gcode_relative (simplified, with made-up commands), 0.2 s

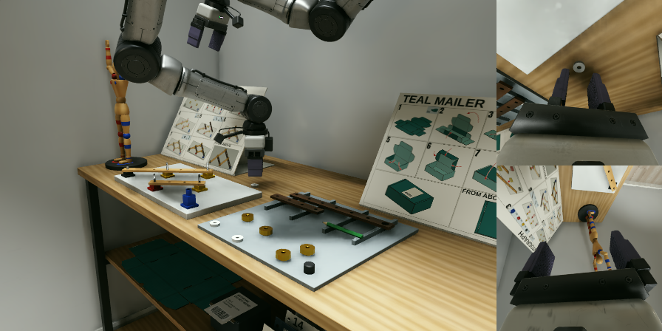R 494 237 396, 15 35 -93, -85 53 6, 94. L 343 95 49, 0 0 -100, 99 -11 0, 33. Camera -702 146 336, 97 -3 -25, -3 -100 -1

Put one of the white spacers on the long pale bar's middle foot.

T2 G91 G1 X-0.7 Y1.5 Z-13.5
